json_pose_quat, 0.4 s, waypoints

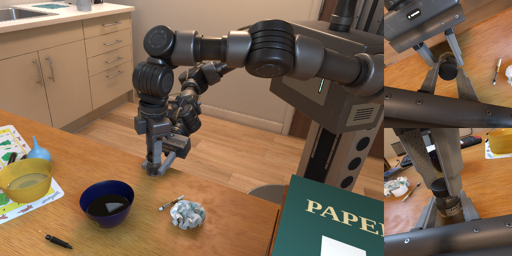R 667 104 19, 68 68 -26, 70 -71 -1, 41. L 666 104 61, 0 0 -100, -12 99 0, 33. Camera 814 719 501, -33 -81 -49, -94 34 6
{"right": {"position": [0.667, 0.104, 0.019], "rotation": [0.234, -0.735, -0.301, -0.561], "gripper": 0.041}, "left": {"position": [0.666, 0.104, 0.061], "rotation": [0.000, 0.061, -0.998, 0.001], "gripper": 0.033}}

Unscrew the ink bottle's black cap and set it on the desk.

{"right": {"position": [0.666, 0.104, 0.019], "gripper": 0.031}, "left": {"position": [0.666, 0.103, 0.064], "rotation": [0.000, 0.329, -0.944, 0.000], "gripper": 0.000}}
